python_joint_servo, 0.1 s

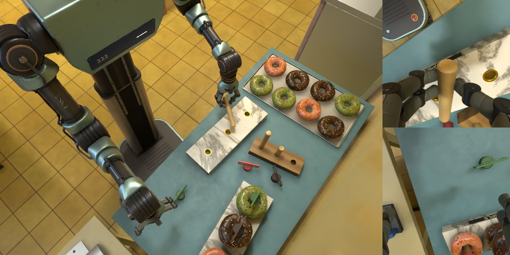R joints 16 -2 92 -2 -108 -90, 499 -228 228, 0 0 -100, 0 100 0, 126, tips 0 -75 146, 12 74 147, -12 74 147. L joints -31 25 114 25 -72 -107, 289 312 121, 15 -8 -99, 45 90 -1, 15, tips 0 17 144, 12 -16 146, -12 -15 146. Torso joints 945. Base. Camera 694 -202 1190, -35 26 -90, 65 76 -3
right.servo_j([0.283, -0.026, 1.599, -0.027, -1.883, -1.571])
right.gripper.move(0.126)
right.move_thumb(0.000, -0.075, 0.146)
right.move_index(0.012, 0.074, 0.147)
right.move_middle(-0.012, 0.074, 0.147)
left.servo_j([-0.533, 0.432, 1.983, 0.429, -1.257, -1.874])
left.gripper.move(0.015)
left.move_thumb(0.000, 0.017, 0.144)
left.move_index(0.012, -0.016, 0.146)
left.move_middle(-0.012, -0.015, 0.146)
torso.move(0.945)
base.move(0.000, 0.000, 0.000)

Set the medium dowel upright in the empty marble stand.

left.servo_j([-0.471, 0.395, 1.973, 0.368, -1.390, -1.724])
left.gripper.move(0.001)
left.move_thumb(0.000, -0.004, 0.134)
left.move_index(0.012, 0.002, 0.139)
left.move_middle(-0.012, 0.003, 0.139)
